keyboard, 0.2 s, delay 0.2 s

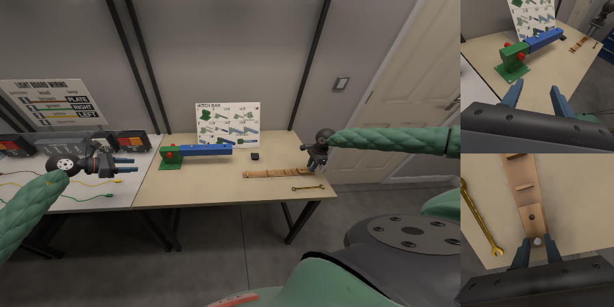R 458 637 602, 0 100 0, -5 0 100, 28. L -437 496 482, 67 53 53, 62 0 -79, 55. Camera 677, 0 66 75, 100 0 0

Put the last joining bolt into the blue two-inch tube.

R> x28
